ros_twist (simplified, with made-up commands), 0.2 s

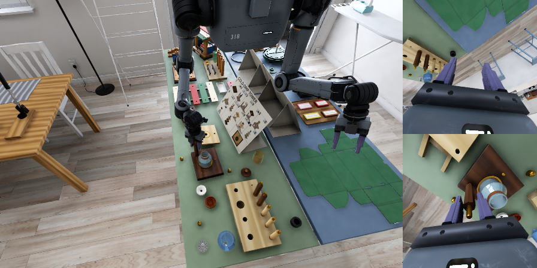R 215 -278 131, 1 0 -100, 60 80 0, 34. L 506 272 369, 42 2 -91, 66 68 32, 60. Base. Camera 811 -325 974, -62 8 -78, 18 98 -3

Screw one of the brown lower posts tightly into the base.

right_twist: {linear: {x: -0.002, y: 0.001, z: 0.001}, angular: {x: -0.01, y: -0.01, z: 1.95}}
right_gripper: {position: 0.034}
left_twist: {linear: {x: 0.000, y: 0.000, z: 0.000}, angular: {x: 0.00, y: 0.00, z: 0.00}}
left_gripper: {position: 0.060}
cmd_vel: {linear: {x: 0.000, y: 0.000}, angular: {z: 0.00}}
